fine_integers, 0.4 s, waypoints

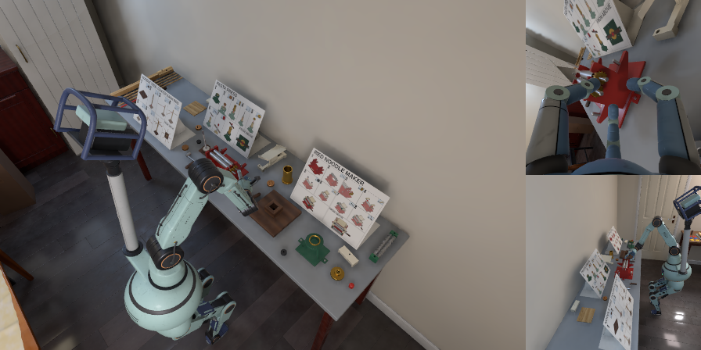R 479 138 99, 50 82 -29, -8 -28 -96, 46, tips 0 -31 147, 27 15 146, -27 16 147. Base. Camera -186 -750 1396, 44 48 -76, 72 -69 -2
47929,13785,9949,-18308,4433,-4346,4585,0,-3064,14706,2656,1525,14644,-2732,1568,14663,0,0,0

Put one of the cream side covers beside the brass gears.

47579,15277,10203,-18347,4516,-4236,1951,0,-1538,14699,1544,859,14662,-1505,894,14678,9,20,0
